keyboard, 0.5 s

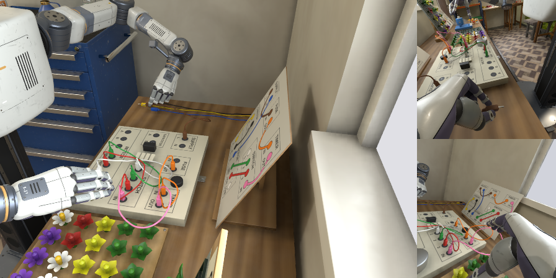R -251 473 449, 23 83 52, 83 -44 34, 96, tips 15 -12 123, 21 106 124, 4 106 125, -13 107 122, -28 104 102. L -199 587 1012, -48 88 -3, 5 6 100, 1, tips 15 -33 124, 16 -55 126, 6 -44 67, -9 -40 59, -21 -39 54. Base. Camera 661, 1 60 80, 100 -2 0

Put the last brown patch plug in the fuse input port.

L> d39 r65 s86 k20 e29 l21 x1 thumb 1 -1 -1 index 0 2 -1 middle 0 -1 -3 ring 0 0 -1 little 0 -1 -1
